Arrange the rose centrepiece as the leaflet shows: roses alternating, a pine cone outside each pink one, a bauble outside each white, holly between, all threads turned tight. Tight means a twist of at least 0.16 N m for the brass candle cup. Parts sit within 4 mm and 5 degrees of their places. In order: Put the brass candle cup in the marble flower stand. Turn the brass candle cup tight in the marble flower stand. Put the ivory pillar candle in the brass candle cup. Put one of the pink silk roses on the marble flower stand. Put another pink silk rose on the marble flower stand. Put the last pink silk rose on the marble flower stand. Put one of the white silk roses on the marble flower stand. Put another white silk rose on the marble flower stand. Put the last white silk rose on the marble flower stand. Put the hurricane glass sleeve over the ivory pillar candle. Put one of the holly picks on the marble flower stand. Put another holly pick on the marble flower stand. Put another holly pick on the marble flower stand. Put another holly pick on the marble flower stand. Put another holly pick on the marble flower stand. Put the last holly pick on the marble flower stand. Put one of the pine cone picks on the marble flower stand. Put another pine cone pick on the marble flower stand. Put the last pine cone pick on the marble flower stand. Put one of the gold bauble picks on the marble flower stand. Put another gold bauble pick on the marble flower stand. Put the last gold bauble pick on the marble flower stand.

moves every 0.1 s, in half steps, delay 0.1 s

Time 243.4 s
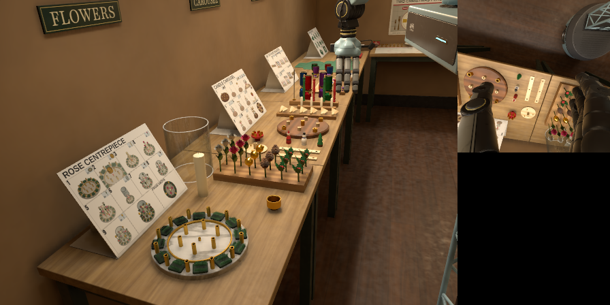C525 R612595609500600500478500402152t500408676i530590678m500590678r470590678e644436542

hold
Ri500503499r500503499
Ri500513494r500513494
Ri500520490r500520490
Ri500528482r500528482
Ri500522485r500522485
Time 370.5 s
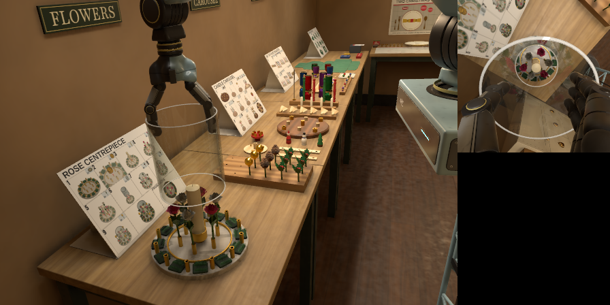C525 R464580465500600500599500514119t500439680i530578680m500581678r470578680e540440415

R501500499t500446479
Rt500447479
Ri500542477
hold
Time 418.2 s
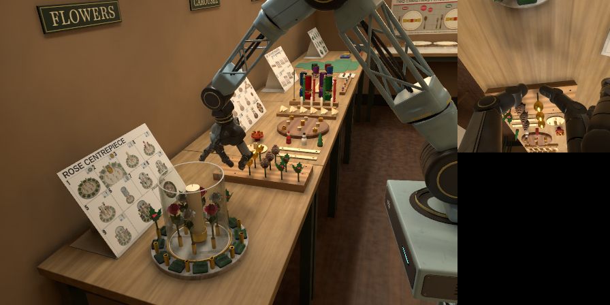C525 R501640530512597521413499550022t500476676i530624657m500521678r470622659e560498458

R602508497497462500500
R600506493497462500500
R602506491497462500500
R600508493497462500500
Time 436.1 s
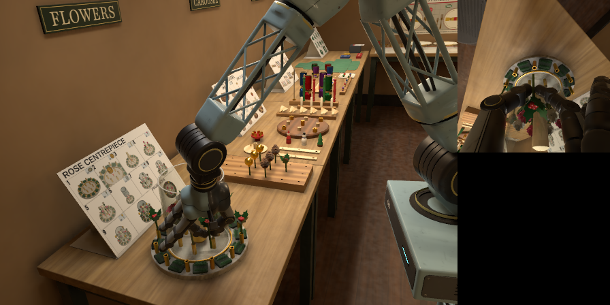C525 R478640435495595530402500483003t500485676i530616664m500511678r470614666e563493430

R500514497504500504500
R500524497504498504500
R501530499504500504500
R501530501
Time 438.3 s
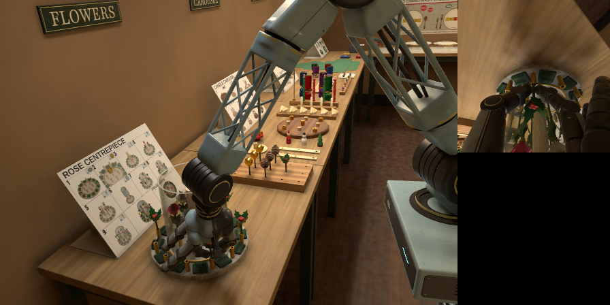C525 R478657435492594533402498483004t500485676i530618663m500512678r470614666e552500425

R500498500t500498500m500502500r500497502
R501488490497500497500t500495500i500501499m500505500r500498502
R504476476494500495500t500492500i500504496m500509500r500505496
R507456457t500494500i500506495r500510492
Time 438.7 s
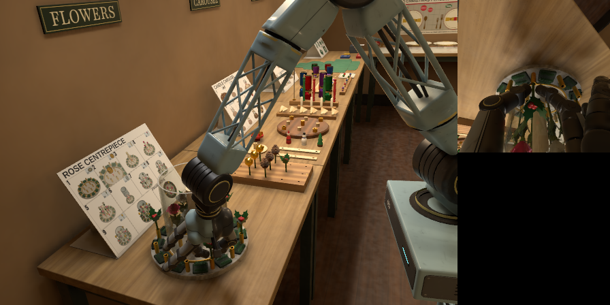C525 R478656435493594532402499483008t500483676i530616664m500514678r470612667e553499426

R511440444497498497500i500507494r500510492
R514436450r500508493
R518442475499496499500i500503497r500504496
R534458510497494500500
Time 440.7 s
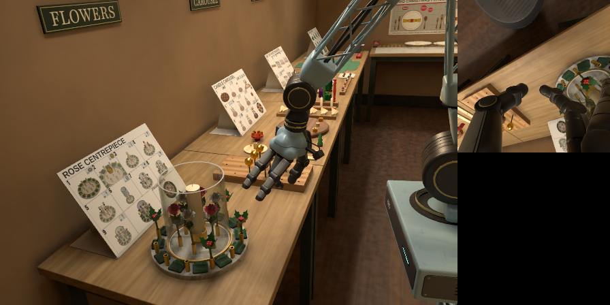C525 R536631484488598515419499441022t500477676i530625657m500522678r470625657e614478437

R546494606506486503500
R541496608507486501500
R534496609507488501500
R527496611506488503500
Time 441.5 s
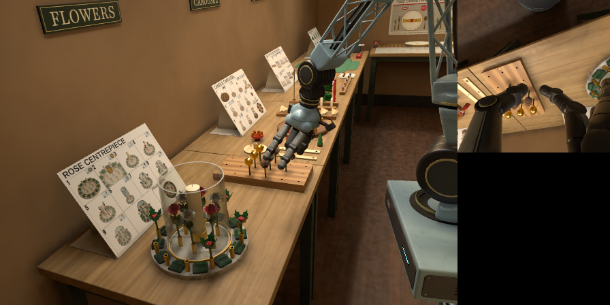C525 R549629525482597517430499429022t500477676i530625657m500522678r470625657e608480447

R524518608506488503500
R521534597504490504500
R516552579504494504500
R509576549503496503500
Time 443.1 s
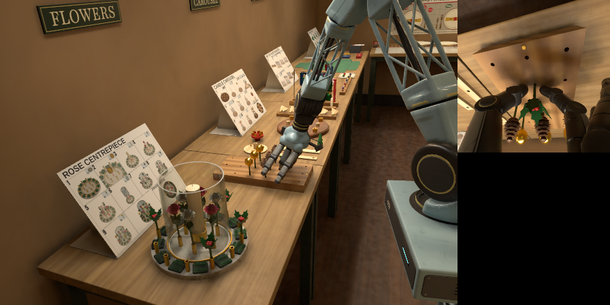C525 R546662561476595519438500422022t500477676i530625657m500522678r470625657e591498492

hold
hold
hold
R500498497t500504500m500496500
R498496496t500506500m500494500
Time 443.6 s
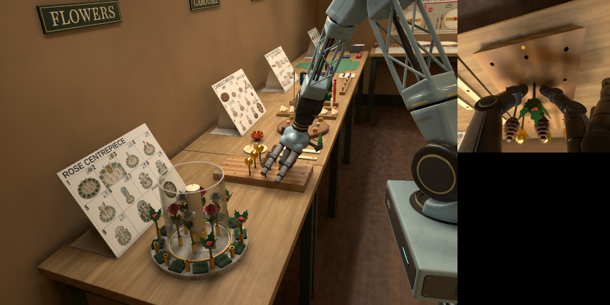C525 R546662560476595519438500422022t500477676i530625657m500522678r470625657e591498492

hold
Rt500506500m500494500
Rt500506500m500494500
Rt500506500m500494500
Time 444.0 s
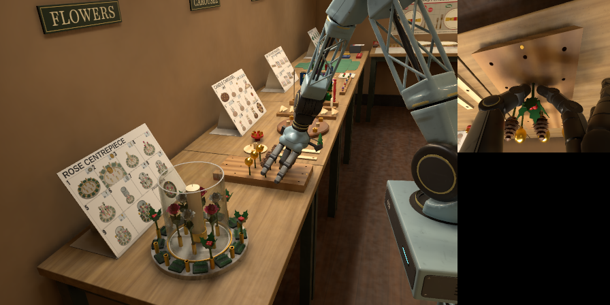C525 R545661560476595519438500422007t500484676i530625657m500514679r470625657e591498492

Rt500506500m500494500
Rt500501499m500498499
Rt500502499i500497503m500496498r500497503
R500498500i500495505r500495505
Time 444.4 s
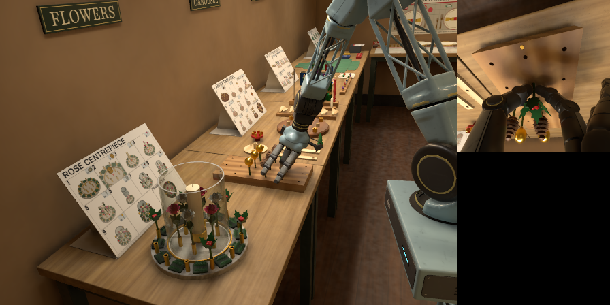C525 R545661560476595519438500422003t500486677i530625657m500512679r470625657e591498492

R500484500i500494505r500494505
R500464500t500502499i500496503r500497502
R500444497
R494434492i500498502r500503497
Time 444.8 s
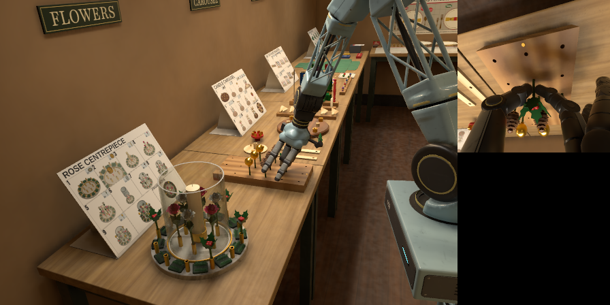C525 R545655560476595519438500422002t500486676i530618662m500512679r470615665e592495487

R479432475
R460436454500502500500
R446438435499506499500i500501499r500505496e496470422
R438440428499510499500e506472426
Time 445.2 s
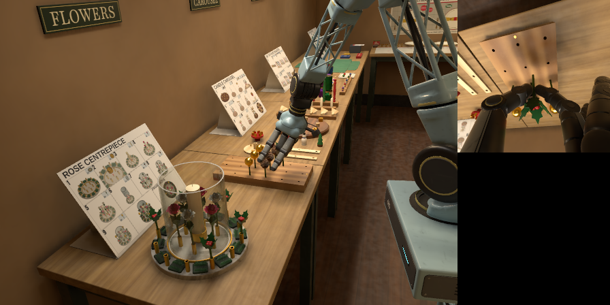C525 R539642552476595519437500423002t500486676i530617664m500512678r470614666e592488472

R437442427499514499500e515474432
R437444427500516500500e517478439
R438446428499518499500e518482446
R440448430499522499500e516486451
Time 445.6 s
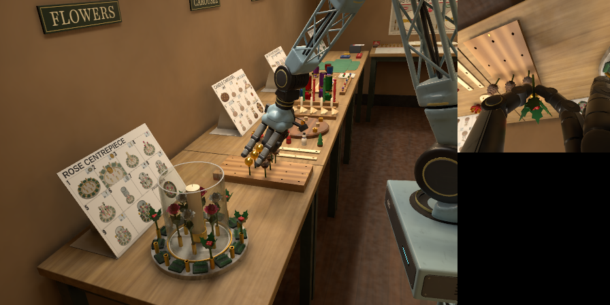C525 R526630537479595522429500430002t500486676i530616664m500512678r470617664e595484459

R441450431499524499500e510488454
R440448430500524500500
R437448427500524500500
R436448425497524500500
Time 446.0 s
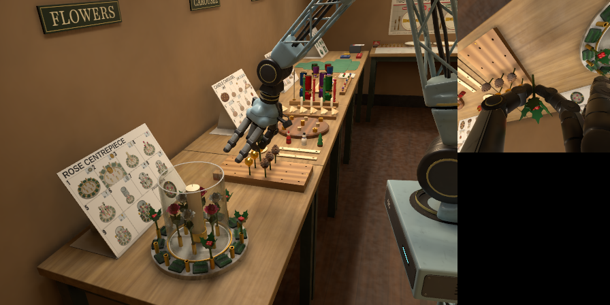C525 R516621525483595524419500441002t500486676i530616664m500512678r470617664e597482452

R433448423497526500500
R433446423499526499500
R431446421500526500500
R430448420500526500500
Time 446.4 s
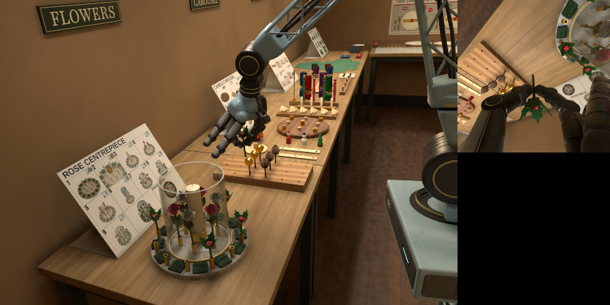C525 R501609507488596527409500458002t500486676i530616664m500512678r470617664e597481444

R431452419499526501500
R430456417497524500500
R430458417499524499500
R428460419500526500500
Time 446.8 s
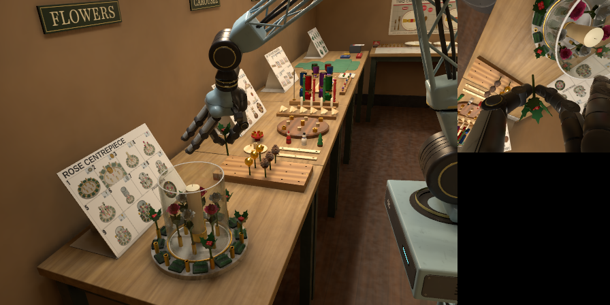C525 R489601493492596528404500473002t500486676i530616664m500512678r470617664e593481441

R427464414500526500500
R427468414500524500500
R425474413500524500500
R425482413499524501500
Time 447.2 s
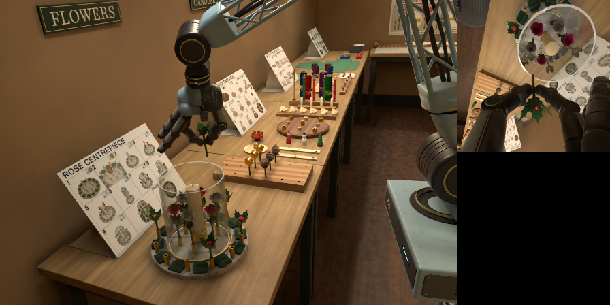C525 R475594476498596529400500490002t500486676i530616664m500512678r470617664e584484439

R427490412499524501500
R425500413500524500500
R425514413500524500500
R428534416500524500500
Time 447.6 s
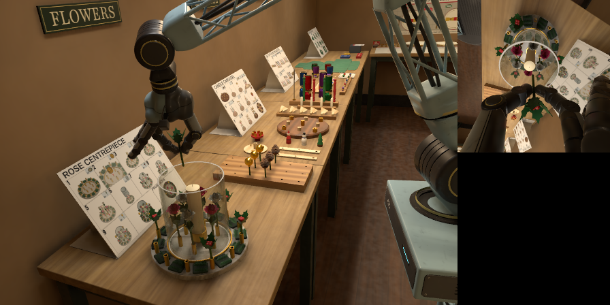C525 R458592456503596529401500510002t500486676i530616664m500512678r470617664e566491434

R437554427500524500500
R447576439500524500500
R459592453500520500500
R475604468501516501500
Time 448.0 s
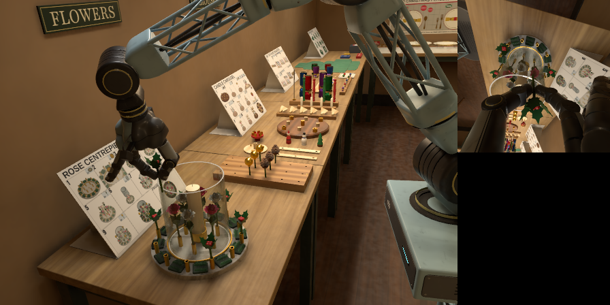C525 R447606442509596528404501526002t500486676i530616664m500512678r470617664e550501428

R485610483501512501500
R494614495501510501500
R500604500
R503584503
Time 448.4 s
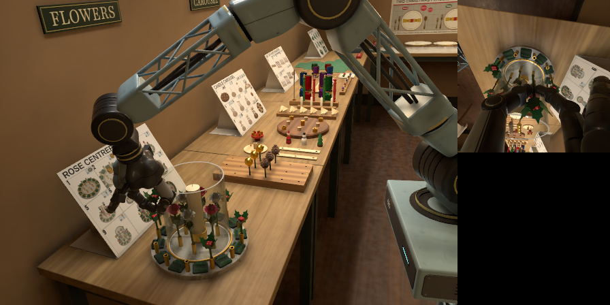C525 R445626440511595529406501533002t500486676i530616664m500512678r470617664e542507426

R503556503
R503534503
R501520501
R501510501
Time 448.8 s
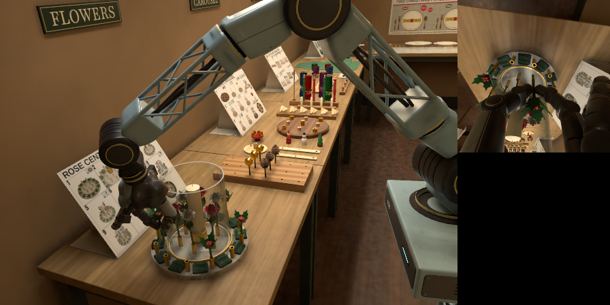C525 R446637441511595529406500533002t500486676i530616664m500512678r470617664e538511425

R500506500500502500500
hold
hold
hold
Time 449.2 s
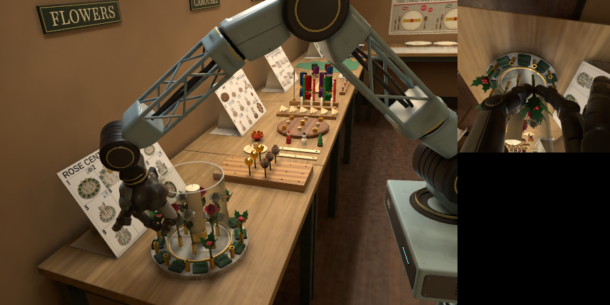C525 R446638440511595529406500534002t500486676i530616664m500512678r470617664e537512425

R501512499502500504500
R500526497503500508500
R501536496502500510500
R501534496502498510500
R503528500502498507500
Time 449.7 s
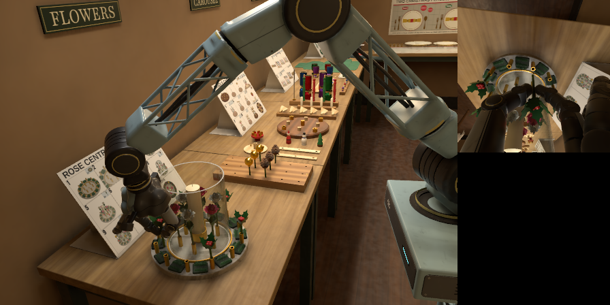C525 R446643440506595530406495534002t500486676i530616664m500512678r470617664e537512423

R501522499
R502518504
R503518506
R502520504
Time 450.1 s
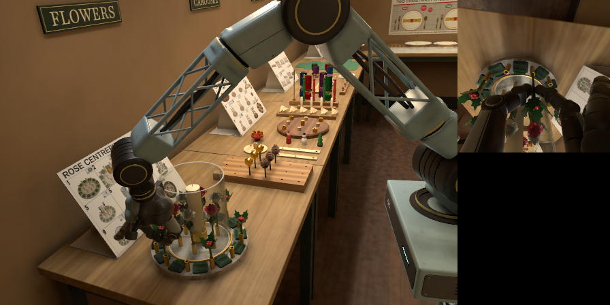C525 R446648440504595531406493533002t500486676i530616664m500512678r470617664e536513423

R500526500
R499530499
R500530500
R500526500
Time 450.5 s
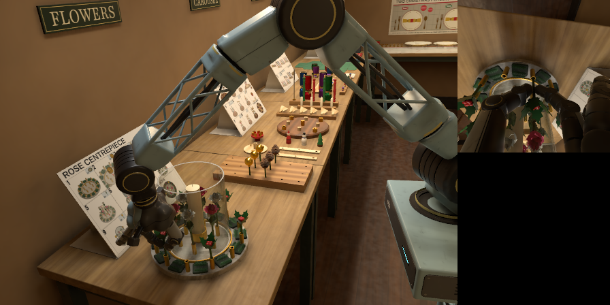C525 R446653440504595531406493533002t500486676i530616664m500512678r470617664e534515422

R500520500
R500510500
hold
hold
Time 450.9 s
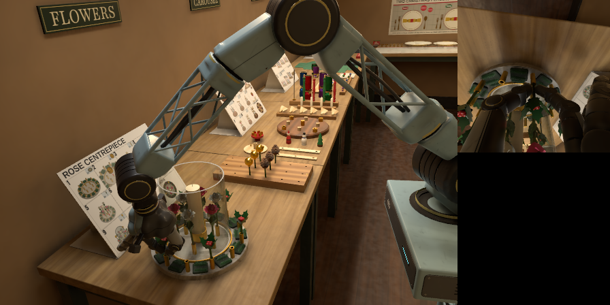C525 R446657440504595531406493534002t500486676i530616664m500512678r470617664e532517422

hold
Rt500501499i500502499m500498499r500502499
R501498501t500501500i500501500m500499500r500501500
Rt500499500m500501500
Rm500501500
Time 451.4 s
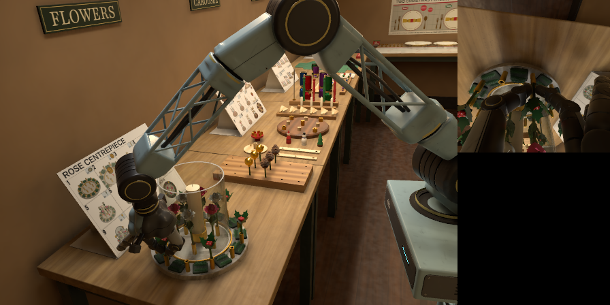C525 R446657440504595531406493533003t500486676i530617664m500512679r470618663e532516422

Rt500498500i500499501m500501500r500499501
R500498497t500498500m500501500
R495488487497500492500t500495500m500505500r500501499
R488474475497500486500t500492500i500505496m500508500r500504496
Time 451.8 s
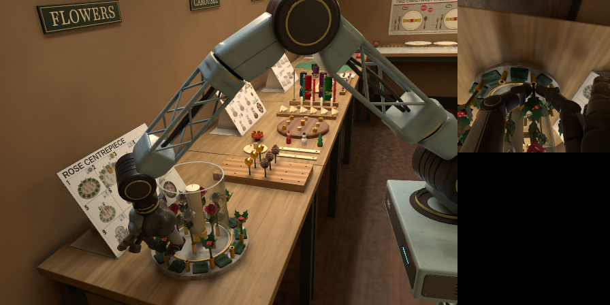C525 R446656440504595531406493533006t500484676i530616665m500514679r470616664e533516422

R480454460497502489500i500507494r500506495
R482438450r500507494
R485412458499504499500i500505496m500502499
R491396475501508499500i500504496r500502498
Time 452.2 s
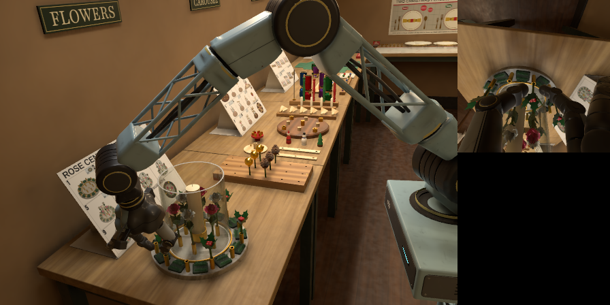C525 R443644431510595529406500535021t500477676i530621660m500521679r470622659e533516421

R494384489501516499500r500503497
R498386496501522499500
R503394511501526499500
R515408528503530497500r500504496
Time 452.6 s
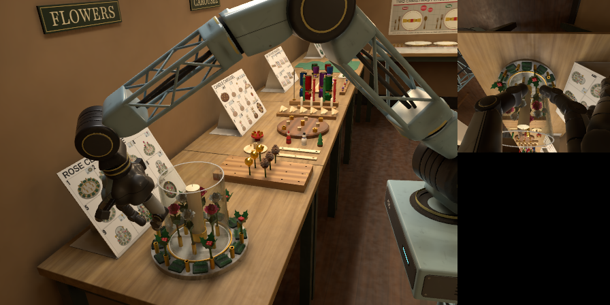C525 R442624430513595528411500545021t500477676i530624657m500521678r470622660e538511420

R531426551503536497500
R545442578503544497500
R555462596501554496500r500504496
R560474600503558494500
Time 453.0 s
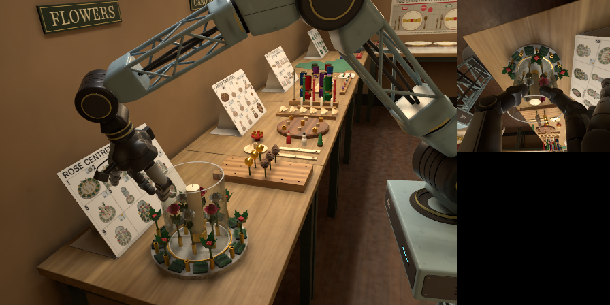C525 R451609444523594524429500571022t500477676i530624657m500521678r470622660e544505425

R561486601503560494500
R562490603503560494500
R563496606503562494500e509494549
R561498604503562494500
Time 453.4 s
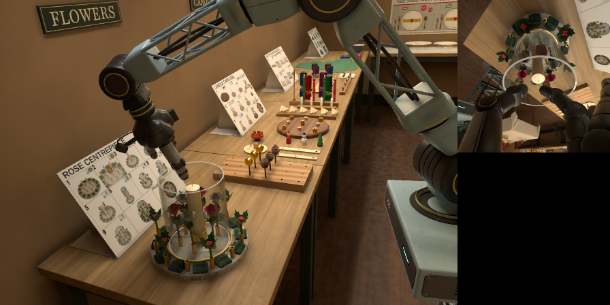C525 R463607464534593513465500594022t500477676i530624657m500521678r470622660e547503433

R561502604500560494500
R564504604500560494500
R564510604500560494500
R564514604500562494500
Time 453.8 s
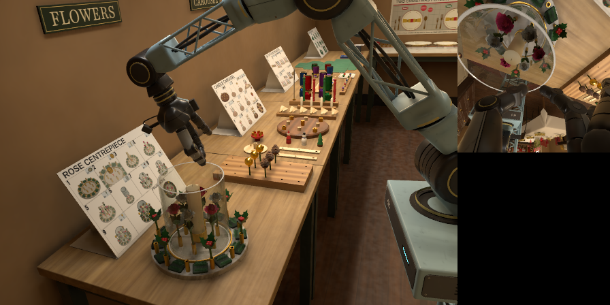C525 R474607482539592499501500600022t500477676i530624657m500521678r470622660e547503441

R564516604498562496500
R564518604498562496500
R564522601498560496500
R564526601498560496500
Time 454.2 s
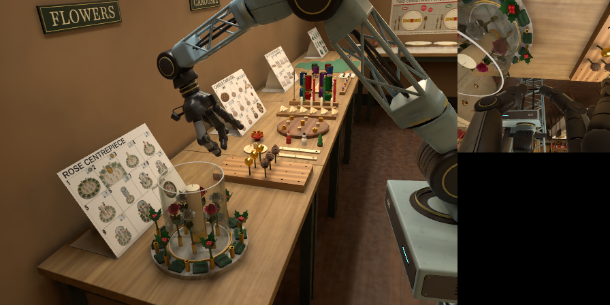C525 R488611505537590479548500588022t500477676i530624657m500521678r470622660e548505454

R564528601498562496500
R565528603497562497500
R565530600497562497500
R568530600497560497500
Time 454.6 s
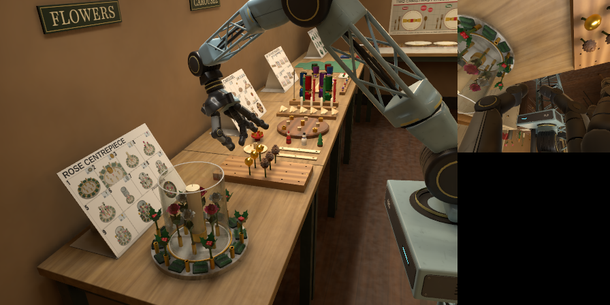C525 R501617525527589463581500559022t500477676i530624657m500521678r470622660e548509467

R567530599496560499500
R567530599496562499500
R568530600496562499500
R567532599497562500500
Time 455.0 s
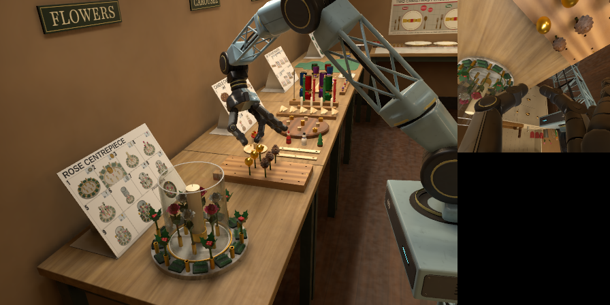C525 R514623544510587452598500520022t500477676i530624657m500521678r470622660e551514482

R567532598496562502500
R566532596496560502500
R568532594496560502500
R566534593497558500500
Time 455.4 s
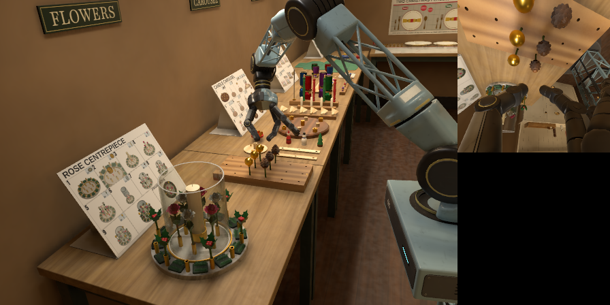C525 R525629562491586449598500483022t500477676i530624657m500521678r470622660e554518494

R566536593499552501500
R564538593499544501500
R562542589500536503500
R556546583500528503500
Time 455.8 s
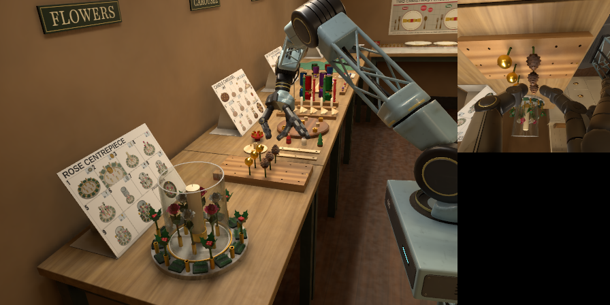C525 R539637583472585454585499448022t500477676i530624657m500521678r470622660e562527511

R541552561500520503500
R522560532500514500500
R496572496500508500500
R477578472
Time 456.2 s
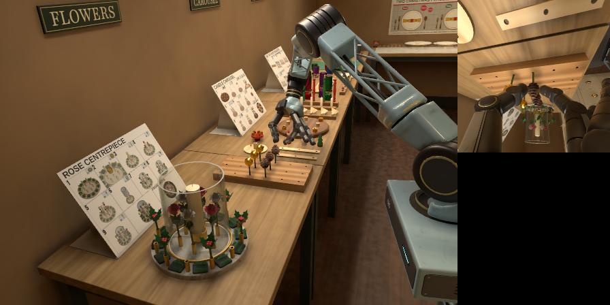C525 R544647592467584457579500439022t500477676i530624657m500521678r470622660e565534519

R471570461501502501500
R471550464
R479530472
R485518483
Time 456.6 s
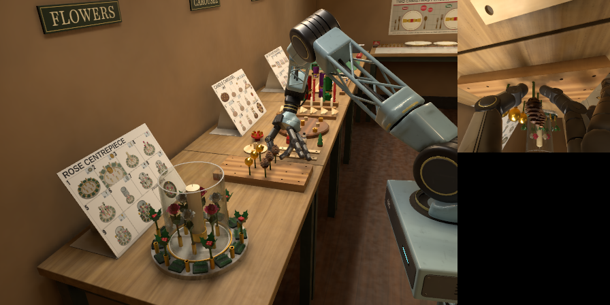C525 R539660585466584457578500438022t500477676i530624657m500521678r470622660e561537519

R493510490
R497504494
hold
hold
